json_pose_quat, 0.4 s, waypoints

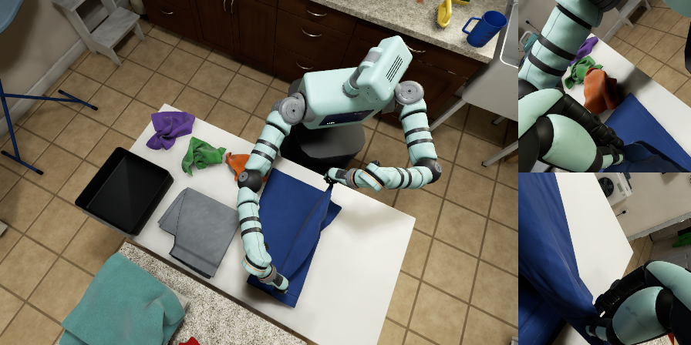R 714 -366 904, 21 -15 -97, 57 82 0, 1, tips 13 32 105, 18 46 105, 3 46 106. L 385 -112 1009, 0 0 -100, 56 83 0, 0, tips 12 -32 105, 18 -41 105, 4 -40 105. Base. Camera 714 -440 2014, -37 6 -93, 14 99 1
{"right": {"position": [0.714, -0.366, 0.904], "rotation": [0.123, 0.297, 0.946, -0.041], "gripper": 0.001, "thumb": [0.013, 0.032, 0.105], "index": [0.018, 0.046, 0.105], "middle": [0.003, 0.046, 0.106]}, "left": {"position": [0.385, -0.112, 1.009], "rotation": [0.002, -0.295, -0.955, 0.001], "gripper": 0.000, "thumb": [0.012, -0.032, 0.105], "index": [0.018, -0.041, 0.105], "middle": [0.004, -0.040, 0.105]}, "base": [0.000, 0.000, 0.000]}

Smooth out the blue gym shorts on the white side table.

{"right": {"position": [0.712, -0.368, 0.904], "rotation": [0.124, 0.297, 0.946, -0.039], "gripper": 0.000, "thumb": [0.018, 0.069, 0.080], "index": [0.016, 0.023, 0.091], "middle": [0.005, 0.029, 0.096]}, "left": {"position": [0.383, -0.115, 1.009], "rotation": [0.001, -0.295, -0.955, -0.001], "thumb": [0.018, -0.070, 0.081], "index": [0.014, -0.015, 0.089], "middle": [0.004, -0.028, 0.098]}}
